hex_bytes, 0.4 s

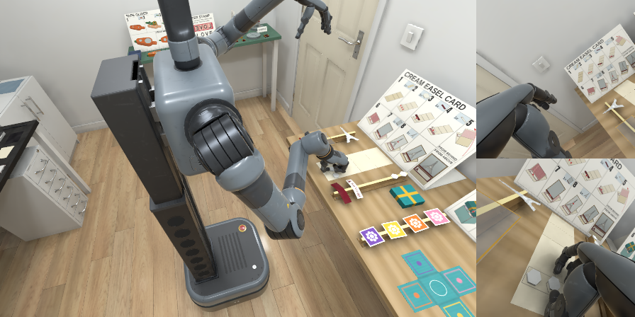R 338 779 654, 3 100 1, 100 -3 8, 14, tips 17 25 107, 26 68 109, 6 44 75, -13 40 66. L 256 332 955, 0 100 0, -96 0 -26, 96, tips 17 13 122, 29 -106 123, 6 -107 125, -18 -107 121. Base. Camera 778, -6 72 69, 100 8 0

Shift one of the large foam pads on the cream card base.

7F97FE7F9800800800EA57FF8357FA7F27BF801800800800800800800800800800800800800000800800800800800800800800800800800800800800800
